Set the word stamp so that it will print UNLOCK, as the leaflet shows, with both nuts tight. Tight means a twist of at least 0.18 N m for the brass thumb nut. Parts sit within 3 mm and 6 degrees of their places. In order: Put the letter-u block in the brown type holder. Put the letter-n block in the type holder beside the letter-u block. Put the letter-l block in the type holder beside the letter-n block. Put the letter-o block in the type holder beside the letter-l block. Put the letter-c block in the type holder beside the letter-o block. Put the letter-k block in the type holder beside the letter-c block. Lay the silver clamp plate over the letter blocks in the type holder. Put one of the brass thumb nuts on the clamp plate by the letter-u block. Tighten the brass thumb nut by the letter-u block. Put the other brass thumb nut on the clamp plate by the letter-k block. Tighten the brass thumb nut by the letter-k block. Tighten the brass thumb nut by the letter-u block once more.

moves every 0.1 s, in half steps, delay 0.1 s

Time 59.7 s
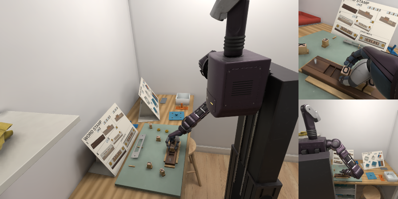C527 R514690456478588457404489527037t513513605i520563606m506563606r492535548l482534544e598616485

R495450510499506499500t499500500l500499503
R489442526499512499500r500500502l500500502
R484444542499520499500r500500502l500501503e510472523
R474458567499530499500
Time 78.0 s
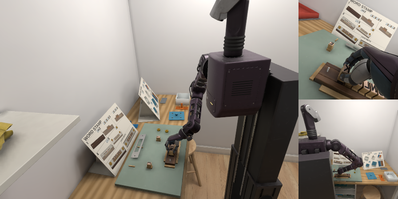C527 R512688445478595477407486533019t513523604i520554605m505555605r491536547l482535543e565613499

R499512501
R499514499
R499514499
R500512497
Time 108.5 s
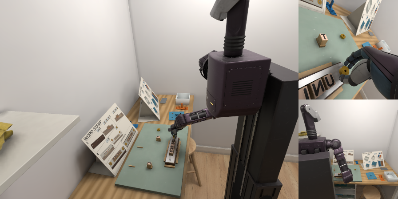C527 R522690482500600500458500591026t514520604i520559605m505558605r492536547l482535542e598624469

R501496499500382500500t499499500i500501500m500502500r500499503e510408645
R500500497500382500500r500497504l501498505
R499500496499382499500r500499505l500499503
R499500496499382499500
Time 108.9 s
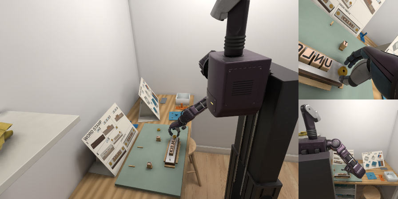C527 R522689483500600502405499531029t513518604i520560605m505560605r492534550l482533546e596606497

R499500496497384500500r500500503l500500501
R499500499497394497500l500500501
R501498501499404499500r500500502
R501496504499410499500l500500501
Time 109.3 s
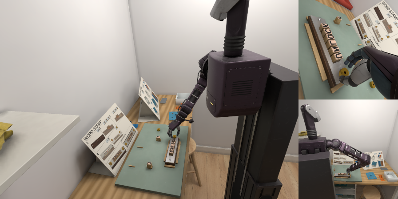C527 R522689481499600501411500454029t513518604i520560605m505560605r492534554l482533547e574591513

R501496504499414499500l501500502e409468518
R501496507501416499500
R506500503502406496500
R503500503502394496500
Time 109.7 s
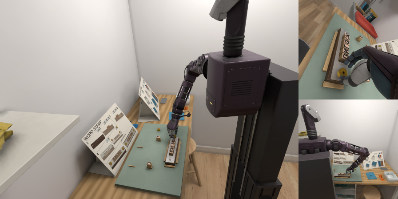C527 R522689482499600500454499411029t513518604i520560605m505560605r492534555l482533549e558587515

R500500503503386497500
R500500503501382499500
R499498501501382499500
R500498500501382499500
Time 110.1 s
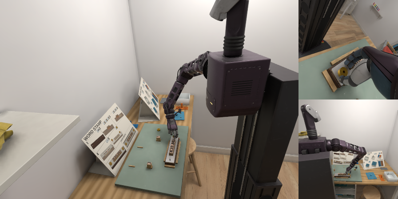C527 R522689482499600500532500405029t513518604i520560605m505560605r492534555l482533549e547591512

R499500499501382499500
R499500499501380499500
R496498498501382499500e445510472
R497498497503382500500e433494471
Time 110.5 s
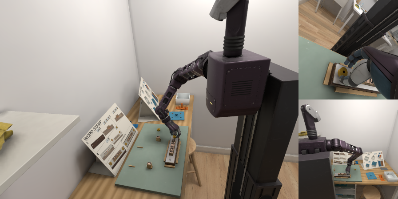C527 R522689482500600499592500460029t513518604i520560605m505560605r492534555l482533549e536595506

R497502497503382500500e421482466
R499506499501382499500e430486464
R500510500501382499500
R500512500501382499500
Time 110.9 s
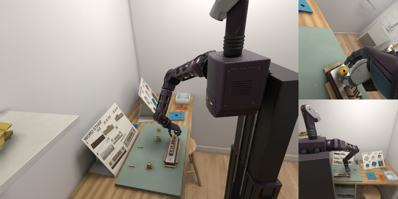C527 R522690482500600500591500540029t513518604i520560605m505560605r492534555l482533549e523593500

R500510497501412501500
R500504497501456501500
hold
hold
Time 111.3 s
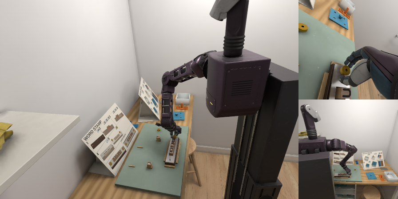C527 R522691482500600500560500580029t513518604i520560605m505560605r492534555l482533549e521594497

R500500497t500501500i500499500m500499500
R500500497500502500500t500505500i500495500m500496500
hold
R500500500500504500500t500505500i500495500m500496500
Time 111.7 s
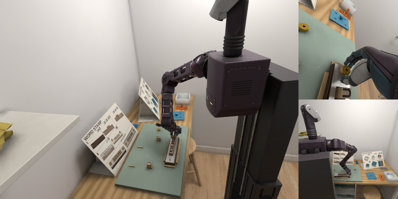C527 R522691482500600500560500580023t513522604i520557605m505557605r492534555l482533549e521594497

R500500500500510500500t500504500i500499500m500496500
R499500499500522500500t500499500m500495500e497496500
R500500497500536500500t501508498i500496499m500497499
R501500499500568500500t502516495i499491498m500494497r500500498l500500498
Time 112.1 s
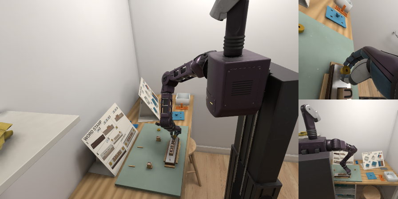C527 R522692482500600500571500570021t512522605i520556605m505556606r492534555l482533549e521594497

R501500499500596500500t503523492i498488496m500490495
R501500499500612500500t503523491r500500497
R501498499500614500500t503522492l500500498
R503498497500614500500r500500498
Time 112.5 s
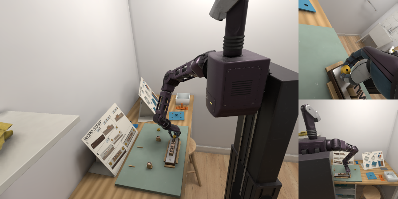C527 R522692483500600500600500503017t512525604i520554605m505555605r492534552l482533547e527594501

R503498497500614500500r500500498l501500498
R503498497499614501500i499490497m499490496r500500498l501501498
R502498496499614501500
R502498496500616500500r499500498l500500498
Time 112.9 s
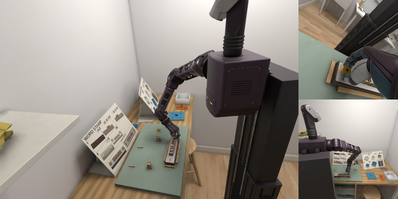C527 R522692483500600500571500430017t512525604i520554605m505555605r492534550l483534545e537593507

R502498496500616500500
R500498494500614503500t503514495i499494498m500493497r500500498l499500498
R500498494500614503500t503517495i498493498m500492497r500501498
R499498493499614501500t503519493i498491497m500491496l500501499
